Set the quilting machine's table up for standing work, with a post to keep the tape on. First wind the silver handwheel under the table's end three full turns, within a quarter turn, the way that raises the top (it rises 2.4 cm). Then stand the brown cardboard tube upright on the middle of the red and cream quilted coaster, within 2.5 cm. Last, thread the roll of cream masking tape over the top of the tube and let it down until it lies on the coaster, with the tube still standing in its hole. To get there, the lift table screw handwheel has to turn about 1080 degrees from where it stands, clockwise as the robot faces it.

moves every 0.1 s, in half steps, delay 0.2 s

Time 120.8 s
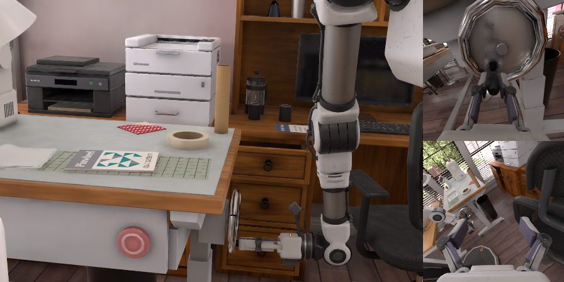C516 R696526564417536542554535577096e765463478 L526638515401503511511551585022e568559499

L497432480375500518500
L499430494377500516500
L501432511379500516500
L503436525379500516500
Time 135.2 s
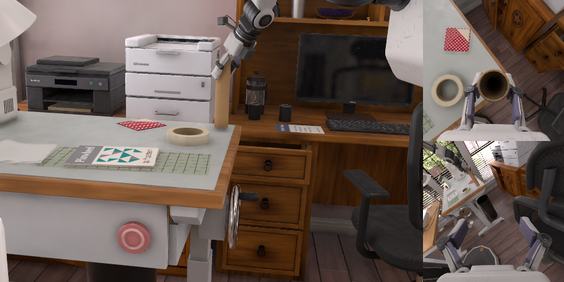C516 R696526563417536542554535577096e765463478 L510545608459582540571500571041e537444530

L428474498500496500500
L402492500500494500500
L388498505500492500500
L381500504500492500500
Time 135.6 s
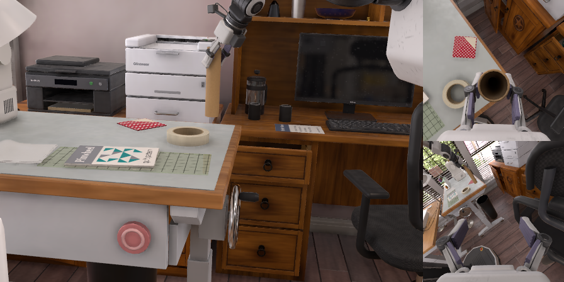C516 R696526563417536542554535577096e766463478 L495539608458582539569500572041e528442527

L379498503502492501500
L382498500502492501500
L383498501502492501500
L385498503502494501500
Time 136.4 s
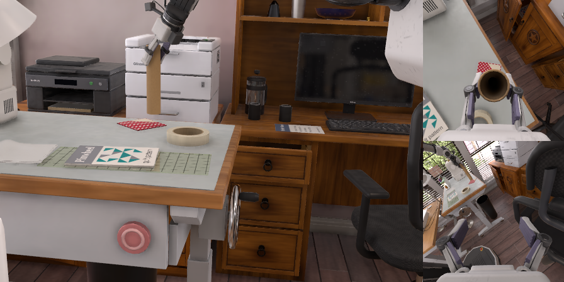C516 R696526563417536542554535577096e766463478 L453540610456583535562500578041e506461525

L486524499
L500514497
L502504497
hold
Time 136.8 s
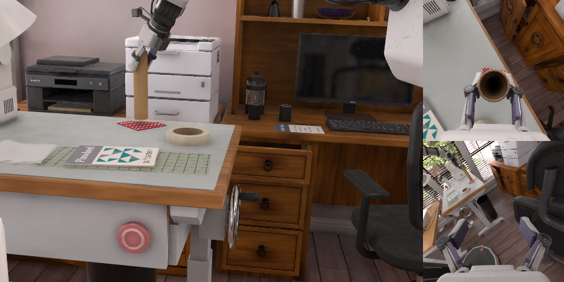C516 R696526563417536542554535577096e766463478 L448545610455582535562500579041e505468526

hold
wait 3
L504498495
L505498494
hold
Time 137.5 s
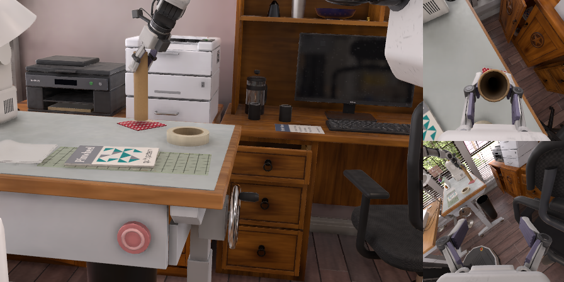C516 R696526563417536542554535577096e766463478 L448545610455582535562500579041e505468526

hold
hold
L499504494
L499510494
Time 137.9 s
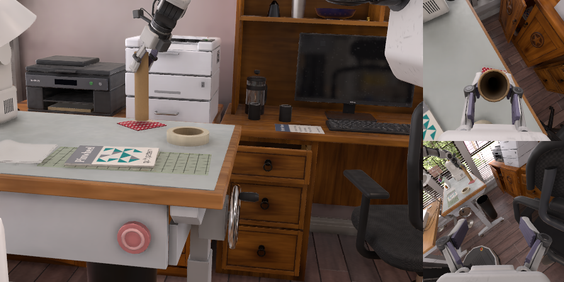C516 R696526563417536542554535577096e766463478 L449545610455582535562500579041e505468526

L501516496
L501516496
L501510496
L501502496500498500534
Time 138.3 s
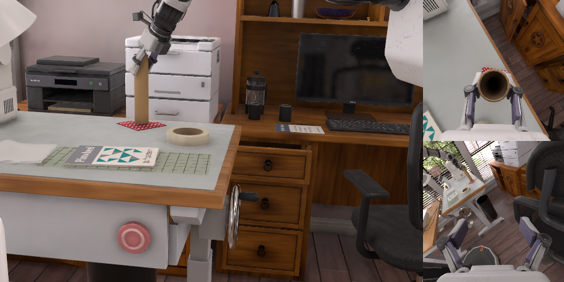C516 R696526563417536542554535577096e766463478 L449548610455582535562500579041e505470526

hold
hold
hold
hold
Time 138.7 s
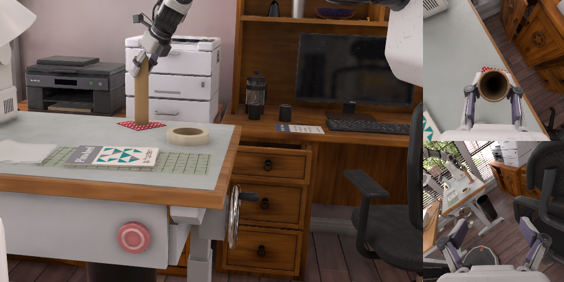C516 R696526563417536542554535577096e766463478 L449548610455582535561500579041e506471526

hold
hold
hold
hold
hold
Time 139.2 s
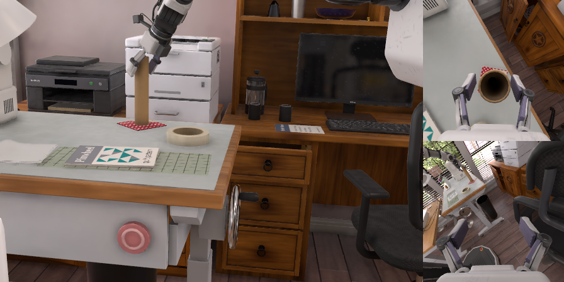C516 R696526563417536542554535577096e765463478 L449549610455582535561500579075e506471526

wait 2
L503494492
L509490489
L519482482
L528476473
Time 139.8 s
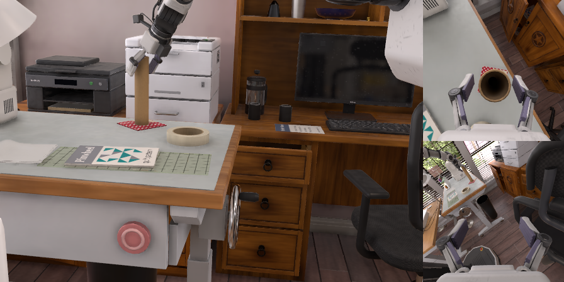C516 R696526563417536542554535577096e766463478 L449548610455582535561500579075e505469526

L541466463
L550462455500500500497
L548470454
L541488453498498499495
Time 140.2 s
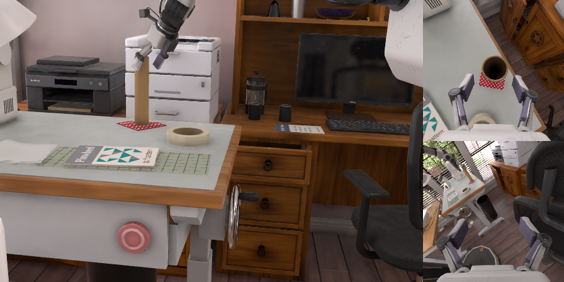C516 R696526563417536542554535577096e766463478 L457542604454582535561500579073e505455522

L536514447496496499500
L535534438496494499492
L540550422494492501500
L546560410496492499492
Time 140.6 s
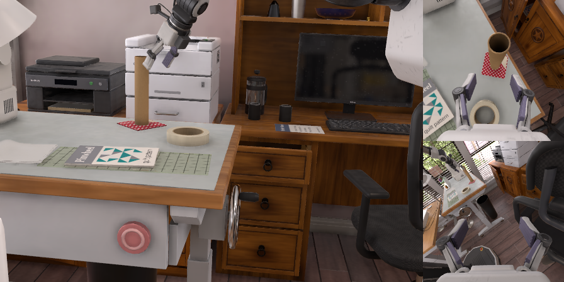C516 R696526563417536542554535577096e765463478 L464543594454582533560501580059e505447519

L552564399497492500500
L553566397499492502496
L554564400502494501500
L551564403503494500500
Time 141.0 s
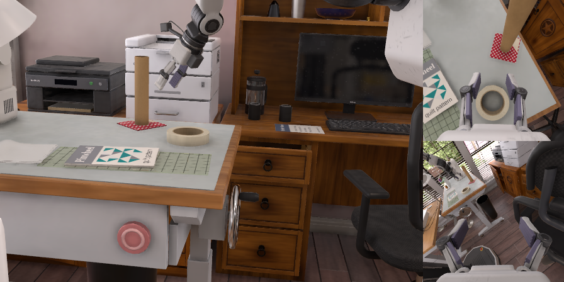C516 R696526563417536542554535577096e765463478 L476557574451582530555503583047e503445517

L543554417503496500500
L534542433503496500500
L524530453503498500500
L514518468
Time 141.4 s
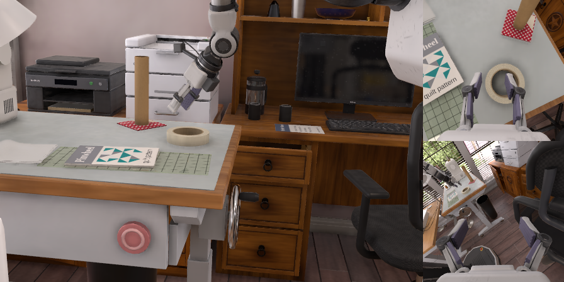C516 R696526563417536542554535577096e765463478 L483566561450581530553501585047e503448518

L507508485
L500502493
L500500497500500500500
hold
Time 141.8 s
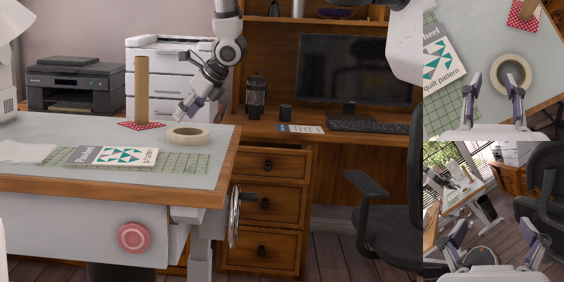C516 R696526563417536542554535577096e765463478 L485568557450581531553500585047e503449518

hold
L496508499
L493518500500500500497
L488536503
L484548508
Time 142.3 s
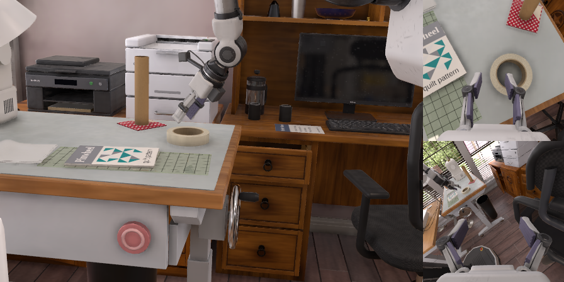C516 R696526563417536542554535577096e765463478 L485570557450581531553500585043e503451519

L484554508
L485548506
L489536504
L492524501
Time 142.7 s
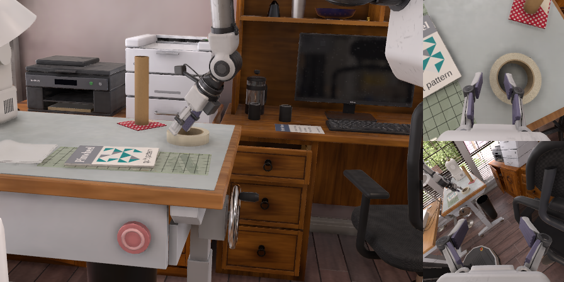C516 R696526563417536542554535577096e765463478 L482580559450581531553501585044e504460523

hold
L500504497
hold
L500500497500500500460
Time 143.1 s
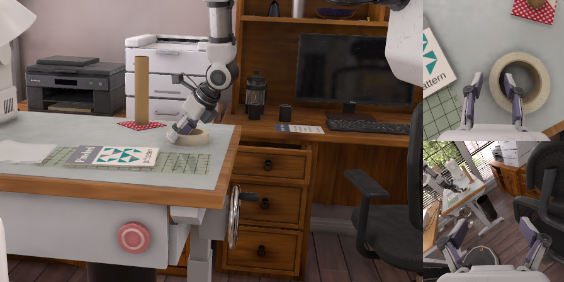C516 R696526563417536542554535577096e765463478 L481583559450581531553500585044e505463524

L498498499500500500460
L498498499500500500460
L498498499501500498472
hold
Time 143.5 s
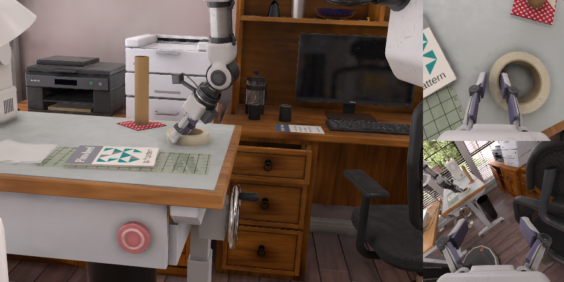C516 R696526563417536542554535577096e765463478 L481583560450581531553500585020e505463524

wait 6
L498498499
hold
hold
hold
L498488496
L498476496
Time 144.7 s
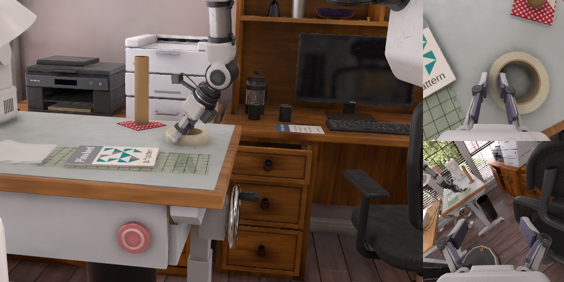C516 R696526563417536542554535577096e765463478 L481583560450581531553500585020e504463524

L497452500
L495432504
L485410513500502500500
L475404519500506500500
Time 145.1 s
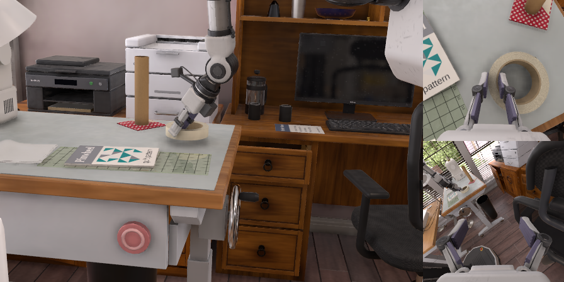C516 R696526563417536542554535577096e765463478 L480575560450581531553500585020e502456521

L465398529502508501500
L461400531502508501500
L458398536502508501500
L459398537500508500500
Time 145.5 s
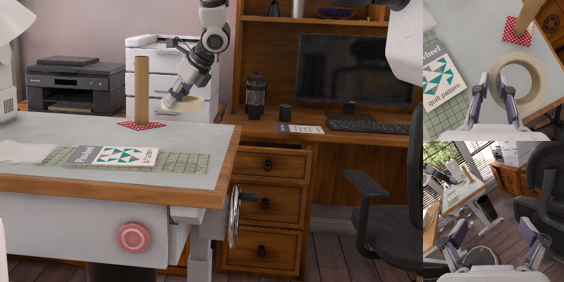C516 R696526563417536542554535577096e765463478 L475556565452581534557500582020e495443509

L461400538500508500500
L457404540502508501500
L449416547502510501500
L442428553502512501500
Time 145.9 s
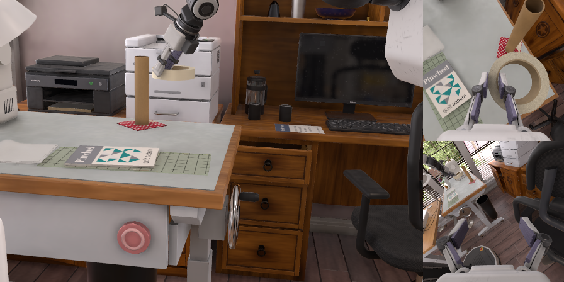C516 R696526563417536542554535577096e765463478 L467537573454581536561500579020e492435499

L435448559500512503500
L433466562500512503500
L430484565502512501500
L431494563502512501500
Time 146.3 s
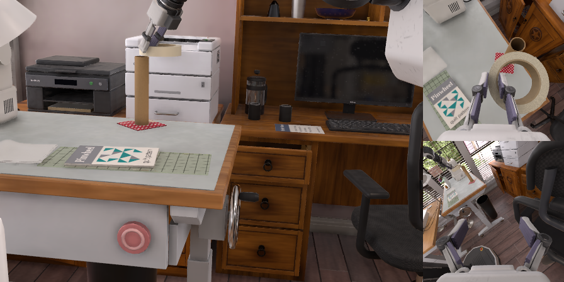C516 R696526563417536542554535577096e765463478 L455526585457581539567500574020e492436500

L439502554502512501500
L450502545502510501500
L467502530502506501500
L479500517502504501500
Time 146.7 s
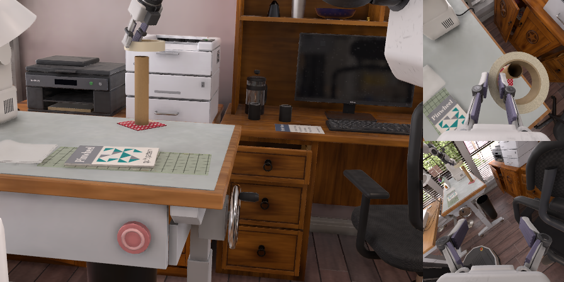C516 R696526563417536542554535577096e765463478 L443526596460581542572500569020e493445508

hold
L500500497
hold
hold
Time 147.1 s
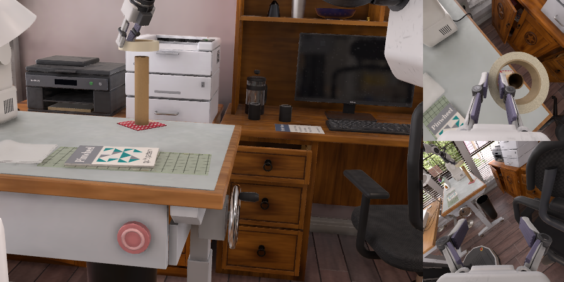C516 R696526563417536542554535577096e766463478 L440526599460581543574500568020e493449511

hold
hold
hold
L502498494
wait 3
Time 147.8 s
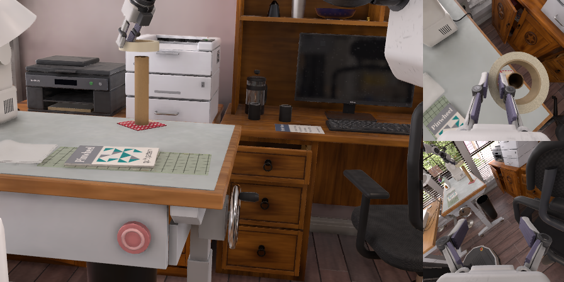C516 R696526563417536542554535577096e765463478 L440526599460581543574500568020e493449510

L501508496
L501522496
L501542496
L500556497
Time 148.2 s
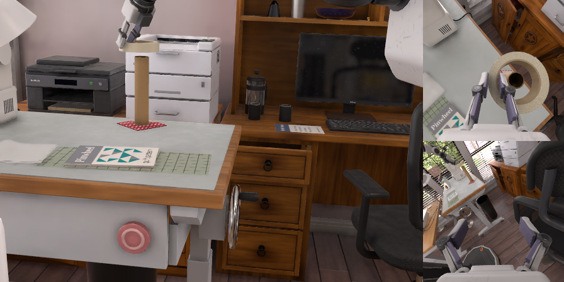C516 R696526563417536542554535577096e765463478 L440528599460581543574500568020e493450511

L500570497
L501582496
L504594495
L502602497
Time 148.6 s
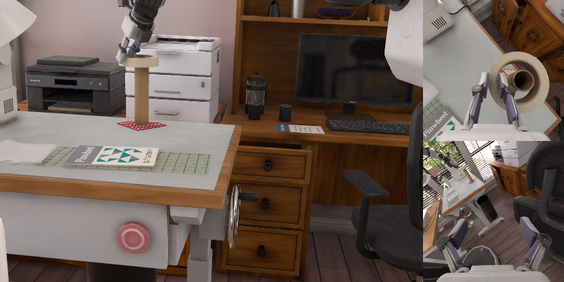C516 R696526563417536542554535577096e765463478 L440542599460581543574500568020e493458515

L502604497
L501606496
L502602494
L502596494
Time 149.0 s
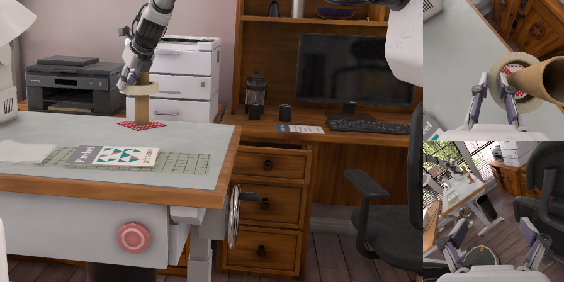C516 R696526563417536542554535577096e765463478 L440563599460581543574500568020e495473520

L501576496
L501556496
L502536497
L504524495
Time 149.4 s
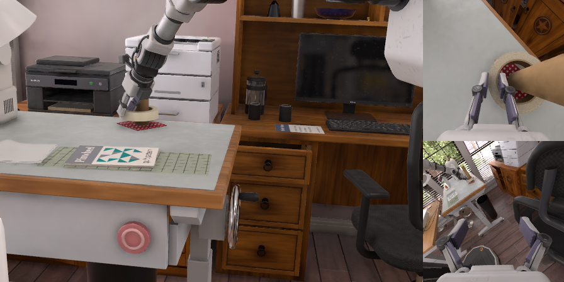C516 R696526563417536542554535577096e766463478 L440579599460581543574500568020e498489522

L504510495
L502502494500500500510
L501500496500500500507
L499498494
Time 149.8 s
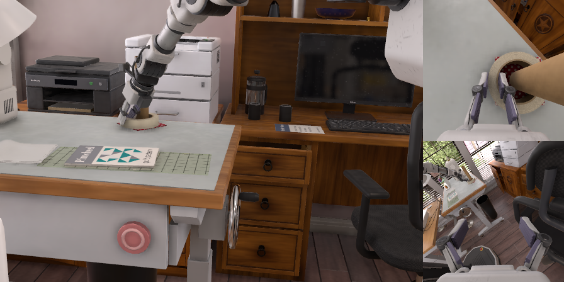C516 R696526563417536542554535577096e766463478 L440582599460581543574500568020e499493522

hold
hold
L501498496
hold
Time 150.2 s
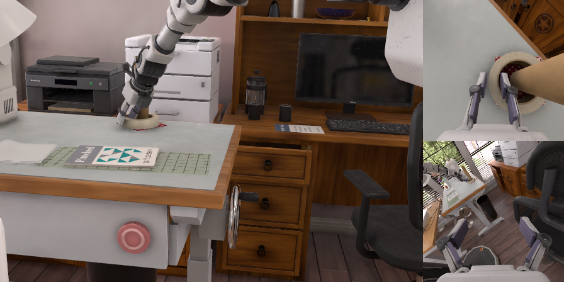C516 R696526563417536542554535577096e765463478 L440583599460581543574500568027e499493522

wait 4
L502496497
hold
hold
hold
L502492494
L504484491
L510472487
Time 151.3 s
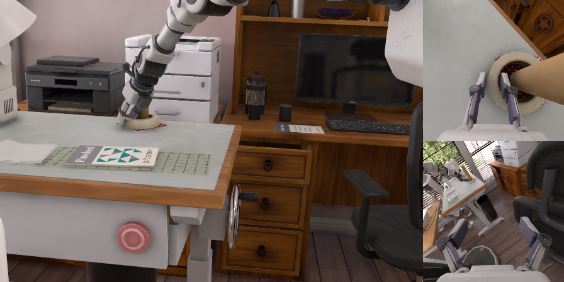C516 R696526563417536542554535577096e765463478 L440582599460581543574500568027e499492522

L512464484
L517464478
L518470473
L520476470
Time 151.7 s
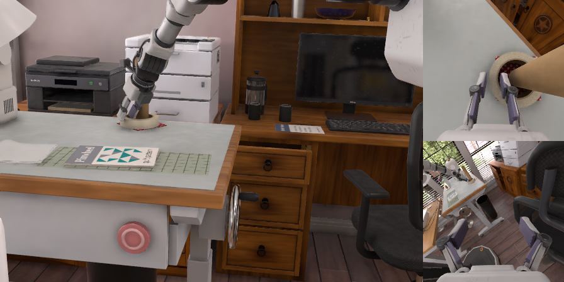C516 R696526563417536542554535577096e766463478 L441578597460581543574500567027e497482522

L520482470500500500503
L520484470
L521486469500500500506
L522482464
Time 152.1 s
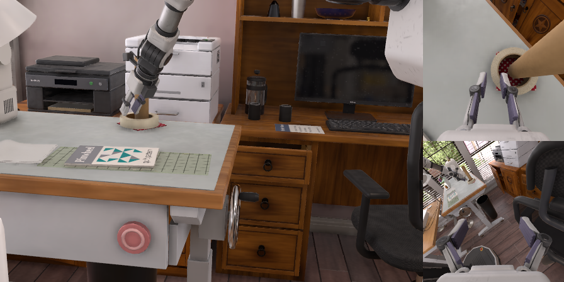C516 R696526563417536542554535577096e765463478 L445573592460581544574500567030e495473519

L526480459500500500522
L533472447
L540466438500500500536
L544464436
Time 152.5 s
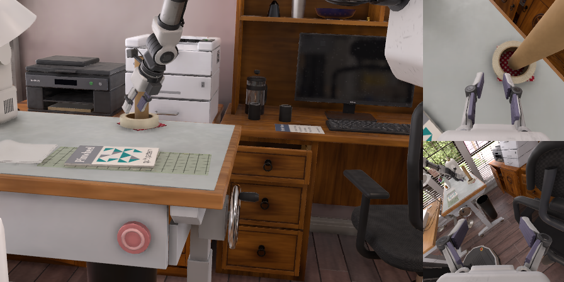C516 R696526563417536542554535577096e765463478 L449570586460581544574500567056e491464515

L539468442498500499522
L528478456498500499500
L517486471
hold
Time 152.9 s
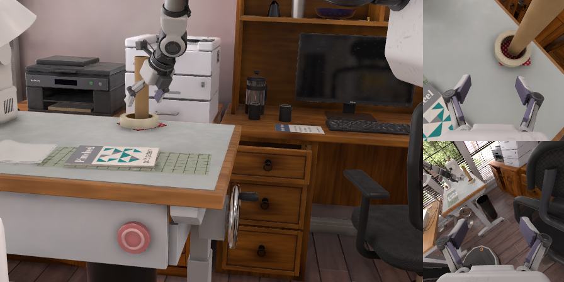C516 R696526563417536542554535577096e765463478 L457563575460581544574500567090e486454506

L502498494
hold
hold
hold
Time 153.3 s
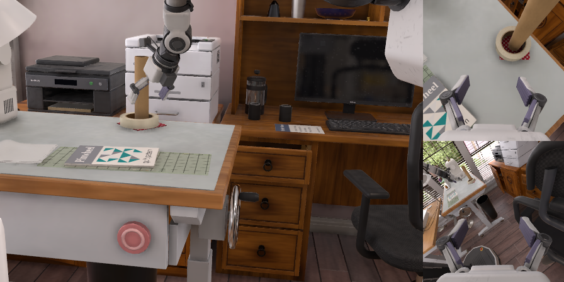C516 R696526563417536542554535577096e765463478 L458562573460581543574500567090e485453505

hold
hold
L497500498
hold
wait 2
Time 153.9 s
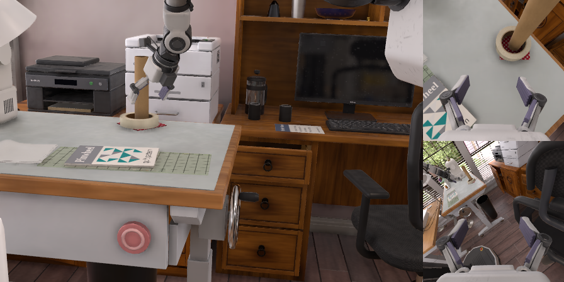C516 R696526563417536542554535577096e765463478 L458562573460581543574500567090e485453504

hold
hold
hold
hold
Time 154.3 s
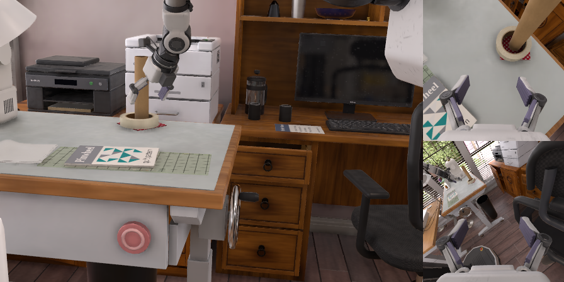C516 R696526563417536542554535577096e765463478 L458562573460581543574500567090e485453504

hold
hold
hold
hold
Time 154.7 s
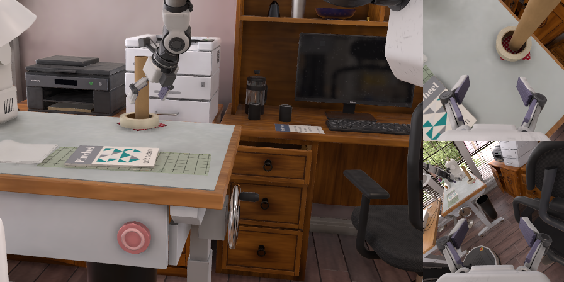C516 R696526563417536542554535577096e765463478 L458562573460581543574500567090e485453504

done
